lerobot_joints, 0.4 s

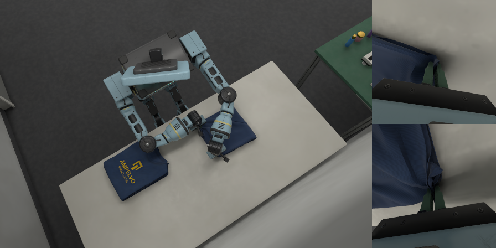R joints 95 7 -87 101 68 -86 95, 386 78 19, 0 16 -99, -3 -99 -16, 7. L joints 105 8 -88 60 -105 90 52, 600 77 20, 0 14 -99, 0 -99 -14, 7. Torso joints 403. Base. Camera 889 -231 1623, -33 14 -93, 52 85 -5
{"right_j1.pos": 95.0, "right_j2.pos": 7.0, "right_j3.pos": -86.8, "right_j4.pos": 101.4, "right_j5.pos": 68.3, "right_j6.pos": -85.5, "right_j7.pos": 94.6, "right_grip.pos": 6, "left_j1.pos": 104.7, "left_j2.pos": 8.3, "left_j3.pos": -88.2, "left_j4.pos": 59.8, "left_j5.pos": -105.3, "left_j6.pos": 90.3, "left_j7.pos": 52.0, "left_grip.pos": 6, "t1.pos": 402.6, "forward.pos": 0.0, "left.pos": 0.0, "turn_left.pos": 0.0}

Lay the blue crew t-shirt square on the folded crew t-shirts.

{"right_j1.pos": 96.4, "right_j2.pos": 5.8, "right_j3.pos": -86.0, "right_j4.pos": 101.0, "right_j5.pos": 70.1, "right_j6.pos": -87.8, "right_j7.pos": 94.7, "right_grip.pos": 4, "left_j1.pos": 105.4, "left_j2.pos": 9.8, "left_j3.pos": -87.2, "left_j4.pos": 61.7, "left_j5.pos": -104.4, "left_j6.pos": 90.8, "left_j7.pos": 52.0, "left_grip.pos": 4, "t1.pos": 402.4, "forward.pos": 0.0, "left.pos": 0.1, "turn_left.pos": 0.0}
